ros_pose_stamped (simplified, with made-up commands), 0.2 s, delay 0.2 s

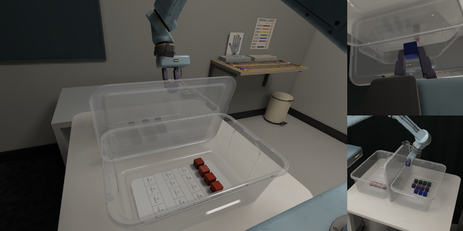R 618 86 241, -38 0 -93, 1 -100 0, 25. Base. Camera 100 298 441, 79 -37 -49, -39 -92 6
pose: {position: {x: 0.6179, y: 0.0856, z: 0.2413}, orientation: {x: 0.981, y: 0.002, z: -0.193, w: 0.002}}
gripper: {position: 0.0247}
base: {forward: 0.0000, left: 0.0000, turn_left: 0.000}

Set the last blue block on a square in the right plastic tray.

pose: {position: {x: 0.6485, y: 0.0841, z: 0.1417}, orientation: {x: 0.982, y: 0.002, z: -0.191, w: 0.001}}
gripper: {position: 0.0000}
